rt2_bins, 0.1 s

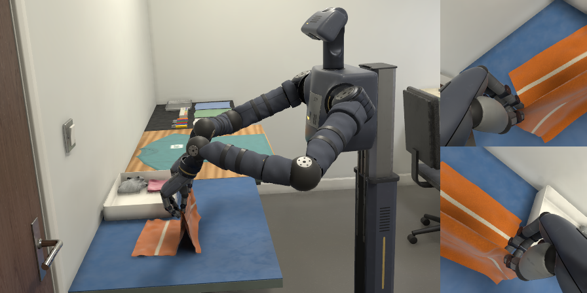R 582 23 134, -15 3 -99, 97 -20 -15, 0, tips 16 42 123, 22 56 126, 4 54 125, -13 50 122, -27 51 109. L 622 223 141, -16 -9 -98, -97 20 14, 0, tips 15 -38 125, 21 -51 126, 4 -49 125, -13 -47 122, -28 -49 109. Base. Camera 698 1752 748, -13 -96 -26, -99 15 -6

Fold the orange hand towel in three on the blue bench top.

0 128 128 128 128 128 128 255 128 128 128 128 128 128 128 128 128 128 128 128 128 128 128 128 128 127 128 128 128 254 128 128 128 128 128 128 128 128 128 128 128 128 128 128 128 141 128 128
